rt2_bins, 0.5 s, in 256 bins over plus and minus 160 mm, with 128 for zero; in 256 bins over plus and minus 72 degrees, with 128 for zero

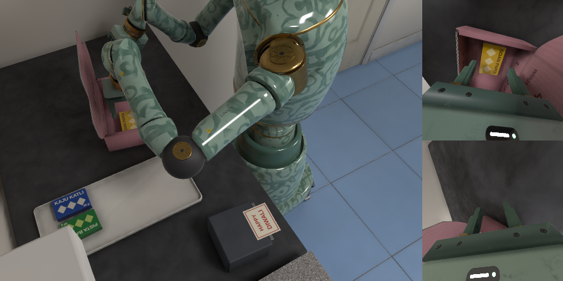R 541 -79 66, 59 11 -80, -67 -48 -56, 46. L 485 166 89, 10 -5 -99, 98 19 9, 68. Base. Camera 319 861 880, -6 -59 -81, -100 9 0

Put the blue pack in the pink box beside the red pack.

0 128 128 128 128 128 128 148 120 210 145 123 117 132 42 128 128 128
